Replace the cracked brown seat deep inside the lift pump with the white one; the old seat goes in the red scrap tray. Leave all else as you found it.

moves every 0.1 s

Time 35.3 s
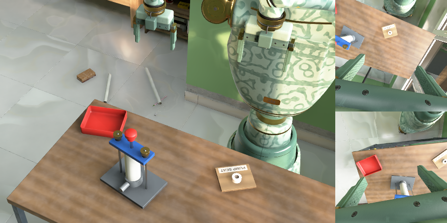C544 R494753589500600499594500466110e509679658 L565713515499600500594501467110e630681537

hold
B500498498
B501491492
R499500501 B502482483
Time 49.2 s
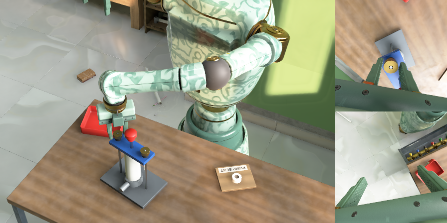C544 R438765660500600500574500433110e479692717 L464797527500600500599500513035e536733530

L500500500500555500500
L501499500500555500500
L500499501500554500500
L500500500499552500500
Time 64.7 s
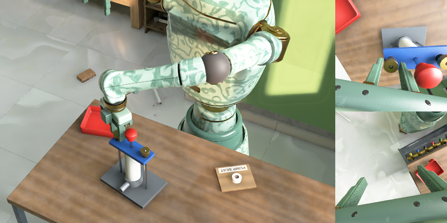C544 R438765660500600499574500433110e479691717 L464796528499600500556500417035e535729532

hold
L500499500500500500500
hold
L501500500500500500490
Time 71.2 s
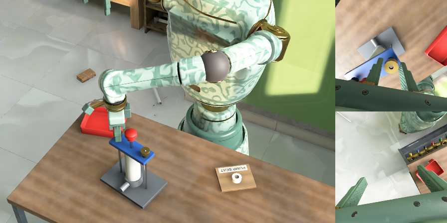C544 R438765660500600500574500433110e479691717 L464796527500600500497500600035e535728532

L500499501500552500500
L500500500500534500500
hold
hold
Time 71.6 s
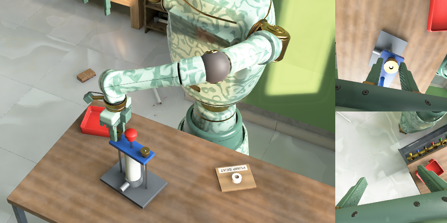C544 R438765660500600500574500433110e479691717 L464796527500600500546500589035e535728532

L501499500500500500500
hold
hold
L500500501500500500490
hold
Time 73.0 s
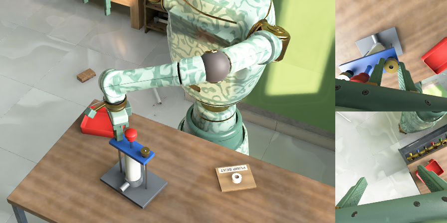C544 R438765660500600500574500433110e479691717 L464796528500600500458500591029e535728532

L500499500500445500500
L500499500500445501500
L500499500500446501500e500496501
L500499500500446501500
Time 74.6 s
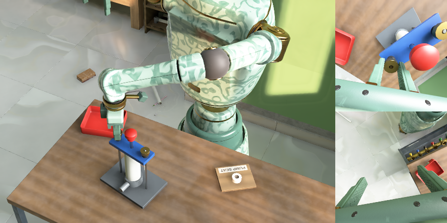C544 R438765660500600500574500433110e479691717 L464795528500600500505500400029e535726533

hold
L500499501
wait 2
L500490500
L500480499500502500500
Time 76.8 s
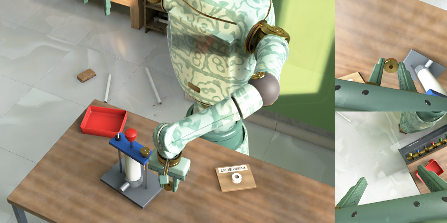C544 R438765660500600499574500433110e479691717 L505809484500600500411500546029e568732513

L515549502499538500500e509520494
L507550510499541500500e501521496
L498549516500543500500e493524498
L491547519500543501500e488525500
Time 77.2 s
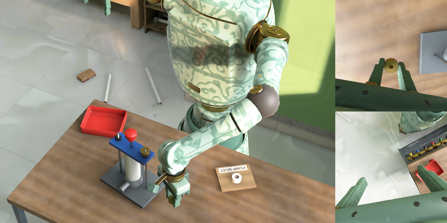C544 R438765660500600500574500433110e479692717 L507831488500600500455500589029e569742511

L491540516500537501500
L494532510500526500500
L497523505500514500500
L499516502
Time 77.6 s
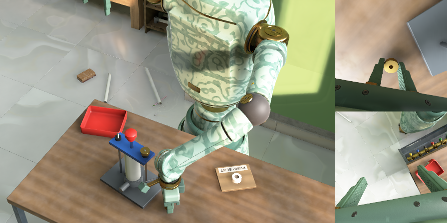C544 R438765660500600500574500433110e480692717 L505843492500600500486500599029e564751512

L500507500
L500502500
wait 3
L500500500
L500501500
L500502500
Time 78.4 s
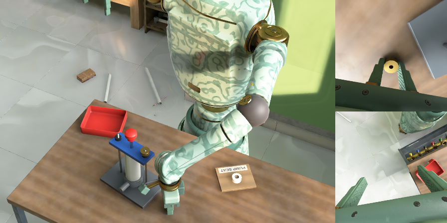C544 R438765660500600500574500433110e479692717 L505845492500600500487500599029e563753512

L500499500
hold
hold
hold
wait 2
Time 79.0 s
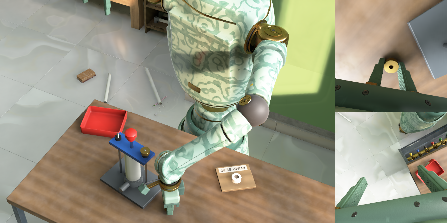C544 R438765660500600500574500433110e479692717 L505845492500600500487500599029e563752512

L501500500500500500510
L501500500500500500507
hold
hold
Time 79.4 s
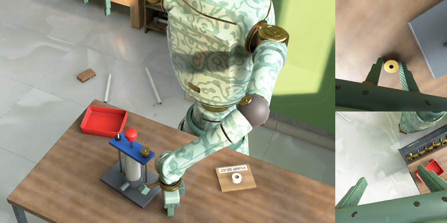C544 R438765660500600500574500433110e479692717 L505845492500600500487500599036e563753512

L500495501
L500484501
L499473495500505500500
L497468484500518500500
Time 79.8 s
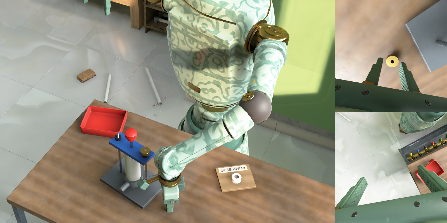C544 R438765660500600500574500433110e479692717 L504837490500600500493500600036e564749512

L495466473500528500500
L494465465500530500500
L495463462500531500500
L496460466499533500500
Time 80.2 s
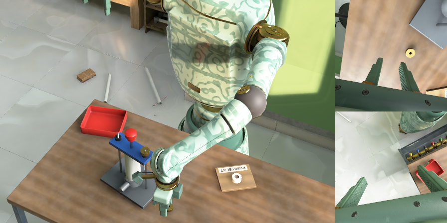C544 R438765660500600500574500433110e479692717 L502821475500600500538500592036e560745513

L497457476499536500500
L500456493499538500500
L502457511500538500500
L502461528500537499500
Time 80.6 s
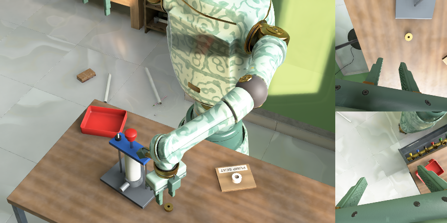C544 R438765660500600500574500433110e479692717 L502803475499600500582500558036e560736514

L498465540500535499500
L494470546500532500500
L490473547500530500500
L485475548500531499500
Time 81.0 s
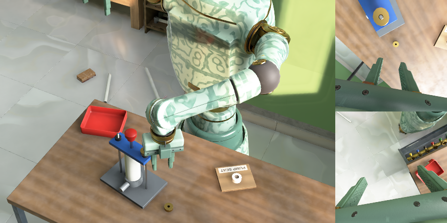C544 R438765660500600500574500433110e479692717 L499791492499600499598501519036e567724516

L480477545500533499500
L473479540501538500500
L473483531501538500500
L481490518500530500500
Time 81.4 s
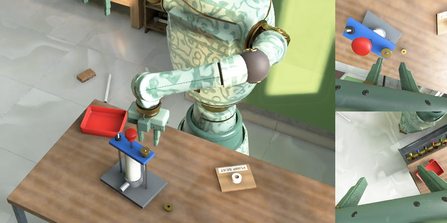C544 R438765660500600500574500433110e479692717 L488782509500600500592500461036e560718520

L490495507500521500500
L496498502500510500500
L499499500500503500500
hold
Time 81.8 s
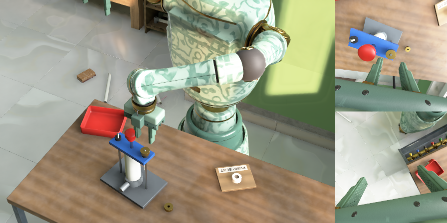C544 R438765660500600500574500433110e479692717 L486781510500600500586500448036e557718522

hold
L500507501500501500500
L500514501500502500500
L500521500500505500500
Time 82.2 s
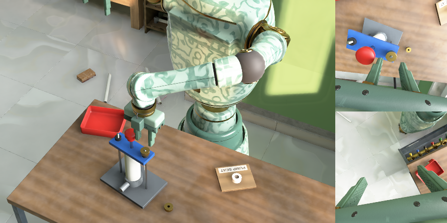C544 R438765660500600500574500433110e479692717 L486785510500600500584500446036e557719521

L500524500500507500500
L500524500501507500500
L500521500500506500500
L501516501
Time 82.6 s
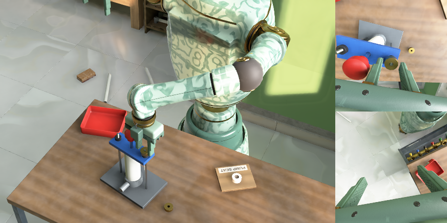C544 R438765660500600500574500433110e479692717 L486795510500600500579500438036e556724519

L501511501500501500500e498502500
L500506500
hold
hold
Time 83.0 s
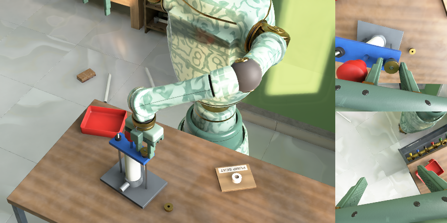C544 R438765660500600500574500433110e479691717 L486797510500600500578500438036e555725519

hold
L501499500500500500486
hold
hold
L500500501
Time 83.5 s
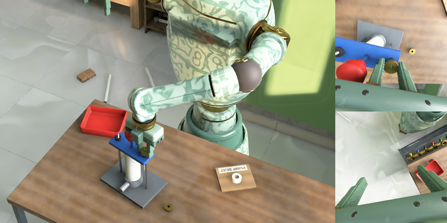C544 R438765660500600500574500433110e479691717 L486797510500600500579500438028e556725519

L500500501500488500500
L500500501500467500492
L500500500500452500500
L500500500500447500500
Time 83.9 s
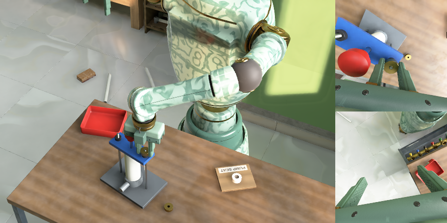C544 R438765660500600500574500433110e479691717 L486797510500600500597500476028e556725519

L500500500500447500500
L500500500500446500500
L500500500500446500500
L500500500500447500500
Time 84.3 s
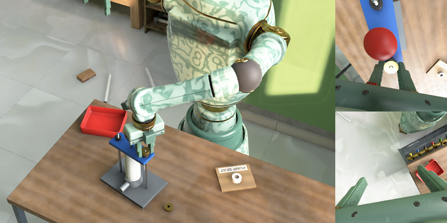C544 R438765660500600500574500433110e479691717 L486797510500600500585500553028e555726519

L500500500500446500500
L500500500500446500500
L500500500500447500500
L500500500500447500500e498497502
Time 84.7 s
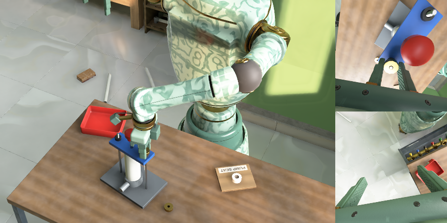C544 R438765660500600500574500433110e479691717 L486797510500600500530500595028e555726519

L500500500500446500500
L500500499500446500500
L500500499500447500500
L500500499500446500500
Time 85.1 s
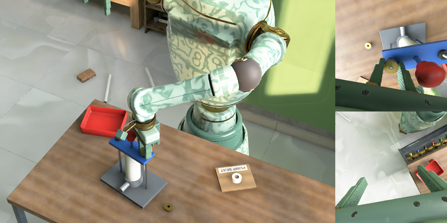C544 R438765660500600500574500433110e480692717 L486797510500600500443500582028e555725520

L501500499500447500500
L501500499500447500500
L501500499500447500500
L501500500500446500500
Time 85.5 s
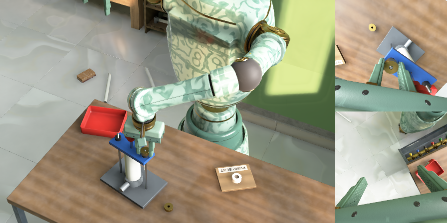C544 R438765660500600500574500433110e480692717 L486797510500600500401500516028e555725519

L501500500500446500500
L501500500500447500500
L501500500500447500500
L501500500500446500500
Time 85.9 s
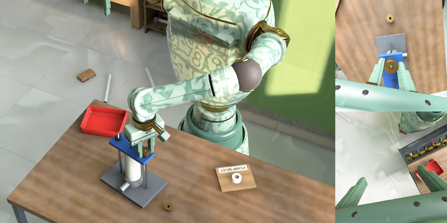C544 R438765660500600500574500433110e480692717 L486797510500600500420500441028e556725519

L501500500500446500500
L501500500500446500500e499496502
L501500500500459500500
L501500500500480500500
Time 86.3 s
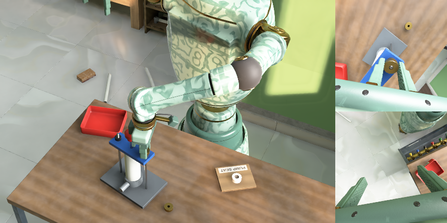C544 R438765660500600499574500433110e479691717 L486797510500600500481500402028e555724520

hold
hold
hold
L501500500500500500510
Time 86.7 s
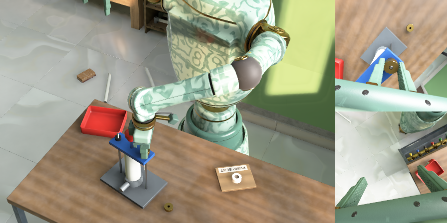C544 R438765660500600500574500433110e479691717 L486797510500600500486500401028e555724520

L501500500500500500507
hold
hold
L500499500500513500500
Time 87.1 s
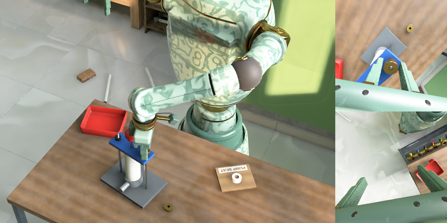C544 R438765660500600500574500433110e479691717 L486797510500600500486500401035e556724520

L500499500500535500500
L500499501500549500500
L500499501500554500500
L500500500500555500500
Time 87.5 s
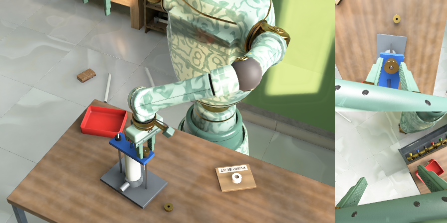C544 R438765660500600500574500433110e479691717 L486797510500600500422501437035e555724520

L500500500500554500500
L500500500500555500500
L500500500500555500500
L500499500500555500500
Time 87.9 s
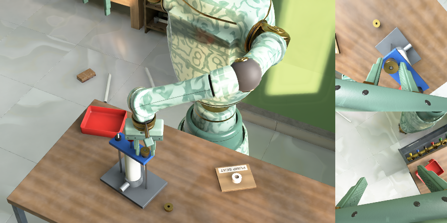C544 R438765660500600500574500433110e479691717 L486797510501600500401501514035e555725519

L501499501500555501500
L501499501500554501500
L500500500500554500500
L500500500500554500500
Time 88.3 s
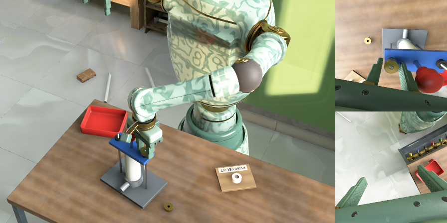C544 R438765660500600500574500433110e479691717 L486797510500600501443500582035e556725519

L500500500500555500500
L501499500500555500500
L501499500500555500500
L500499500500554500500
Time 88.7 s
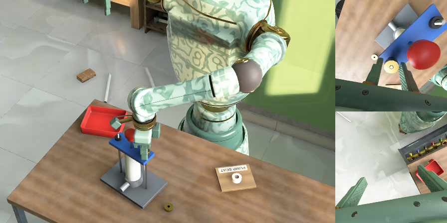C544 R438765660500600500574500433110e479691717 L486797510501600500521499598035e556726519

L500500500500555500500
L500500501500555501500
L500500501500555501500
L501499500500555500500
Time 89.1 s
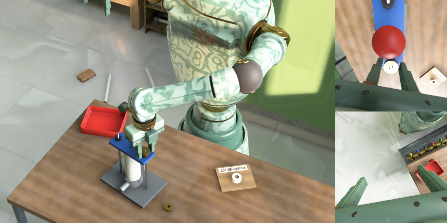C544 R438765660500600500574500433110e479691717 L486797510500600500586500551035e556726519

L500499500500554500500
L500499500500555500500
L500500500500555500500
L500500500500555500500e500497502
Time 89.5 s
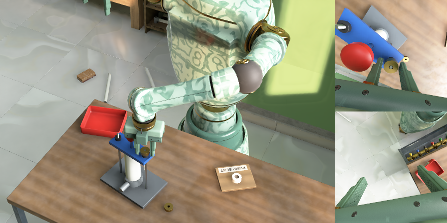C544 R438765660500600500574500433110e479691717 L486797510500600501596500472035e556726519

L500500501500555500500
L501499501499554500500
L501499500499539500500
L501499500500518500500
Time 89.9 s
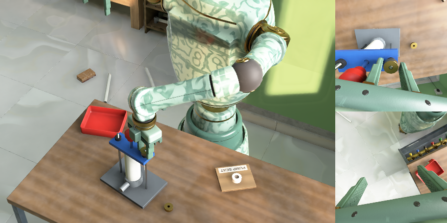C544 R438765660500600500574500433110e479691717 L486797510500600500558500419035e556725519

hold
hold
L500500500500499500490
hold
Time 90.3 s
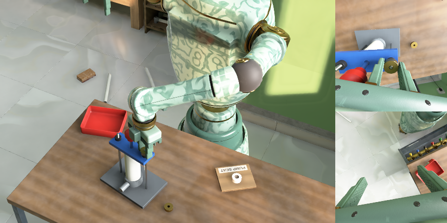C544 R438765660500600500574500433110e479691717 L486797510500600500558500418029e556725519

hold
hold
L501500500500496500495
L500500500500477500500
L500500500500457500500
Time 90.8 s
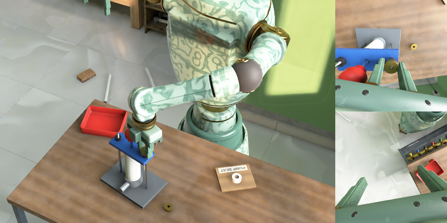C544 R438765660500600500574500433110e479691717 L486797510500600500569500428029e556725519

L500500500500448500500
L500500500500446500500
L500499500500445500500
L500499500500446500500
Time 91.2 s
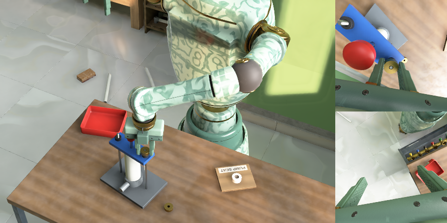C544 R438765660500600500574500433110e479692717 L486797510500600500600500500029e556726519

L500499500500445500500
L500499500500445500500
L499499500500445500500
L499499500500445500500
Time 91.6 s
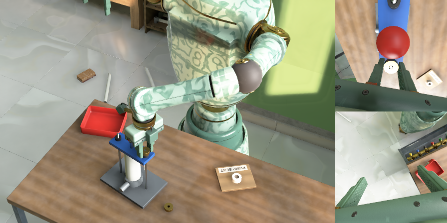C544 R438765660500600500574500433110e479692717 L486797510500600500568500573029e556726519

L499499500500445500500e500497502
L499499500500445501500
L500499499500446501500
L500499499500446500500
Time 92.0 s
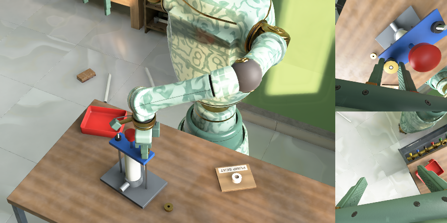C544 R438765660500600500574500433110e479691717 L486797510500600500493500600029e556725519

L500499499500445500500
L500499499500445500500
L500499499500446500500
L500499499500446501500
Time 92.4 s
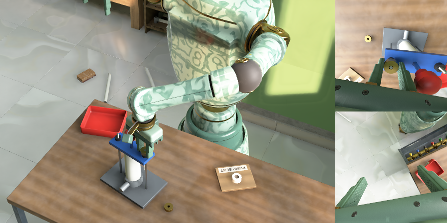C544 R438765660500600500574500433110e479691717 L486797510501600501422500563029e555726519

L500499499500445500500
L500499499500445500500e500496502
L500499499499446500500
L500499499499446500500
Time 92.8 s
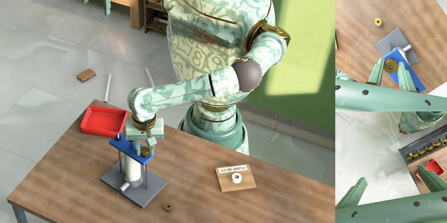C544 R438765660500600499574500433110e479691717 L486797510500600501401500485029e555725519

L500499499500445500500
L501499499500445500500
L501499500500446500500
L501499500500445500500
